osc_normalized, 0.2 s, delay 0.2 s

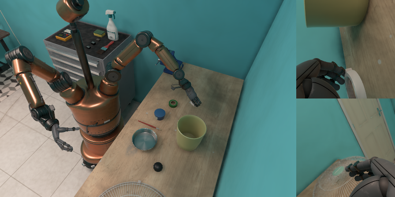R 541 -101 261, 35 90 -24, 92 -38 -7, 81, tips 13 -10 103, 18 89 104, 3 90 105, -11 90 102. L 386 635 102, 5 56 -83, -100 5 -3, 55, tips 12 -7 105, 18 -76 105, 3 -73 105, -10 -70 102. Camera 1104 76 1054, -65 21 -73, 31 95 0

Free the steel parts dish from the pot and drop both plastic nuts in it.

[0.000, 0.000, 0.000, 0.000, 0.000, 0.000, -1.00, 0.000, 0.000, 0.000, 0.000, 0.000, 0.000, 0.000, 0.000, 0.000, 0.000, 0.000, 0.000, 0.021, -0.297, 0.029, -0.001, 0.002, -0.102, 0.01, 0.000, 0.000, 0.000, 0.000, 0.000, 0.000, 0.000, 0.000, 0.000, 0.000, 0.000, 0.000]
